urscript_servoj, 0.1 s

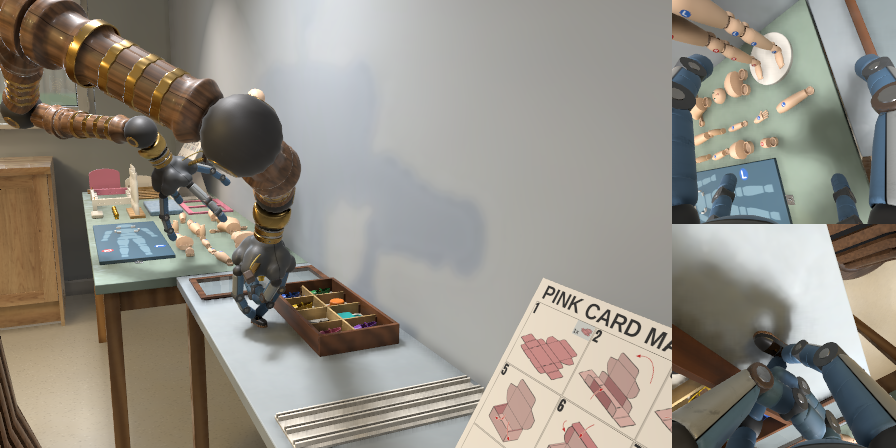R joints 40 67 -116 106 70 -60 -35, 512 -20 36, -11 27 -96, -28 91 29, 0, tips 0 35 114, 10 0 178, 0 -8 139, -10 1 179. L joints 107 69 -129 144 8 -81 165, 447 467 180, 52 35 -78, 45 -89 -10, 195, tips 0 110 179, 110 0 179, 0 -110 179, -110 0 179. Torso joints 460. Base. Camera 278 -1301 500, 30 93 -21, 95 -31 0
servoj([0.6933, 1.1624, -2.0307, 1.8521, 1.2222, -1.0453, -0.6164]) # right
rq_move(255) # right
set_thumb([0.000, 0.035, 0.114]) # right
set_index([0.010, 0.000, 0.178]) # right
set_middle([0.000, -0.008, 0.139]) # right
set_ring([-0.010, 0.001, 0.179]) # right
servoj([1.8692, 1.2050, -2.2555, 2.5158, 0.1349, -1.4174, 2.8807]) # left
rq_move(0) # left
set_thumb([0.000, 0.110, 0.179]) # left
set_index([0.110, 0.000, 0.179]) # left
set_middle([0.000, -0.110, 0.179]) # left
set_ring([-0.110, 0.000, 0.179]) # left
set_torso([0.460])
set_base([0.000, 0.000, 0.0000])

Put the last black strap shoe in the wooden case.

set_thumb([0.000, 0.034, 0.121]) # right
set_index([0.004, 0.000, 0.176]) # right
set_middle([0.000, -0.016, 0.128]) # right
set_ring([-0.001, 0.001, 0.176]) # right
set_base([0.000, 0.000, 0.0002])
